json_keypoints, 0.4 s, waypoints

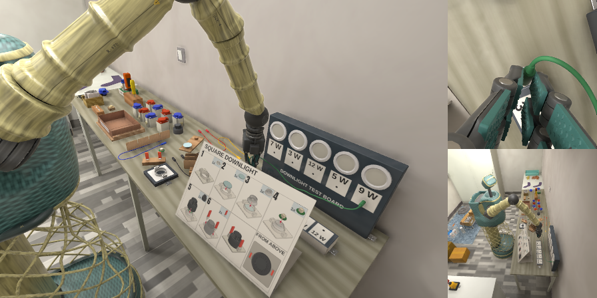R 762 -294 120, 5 4 -100, 82 -58 1, 11. Base. Camera 203 -853 685, 51 68 -53, 81 -58 4
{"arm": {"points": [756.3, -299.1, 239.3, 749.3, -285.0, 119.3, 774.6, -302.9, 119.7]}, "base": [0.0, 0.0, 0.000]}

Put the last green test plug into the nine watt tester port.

{"arm": {"points": [761.1, -298.6, 208.4, 752.2, -297.6, 88.3, 772.2, -298.0, 88.5]}}
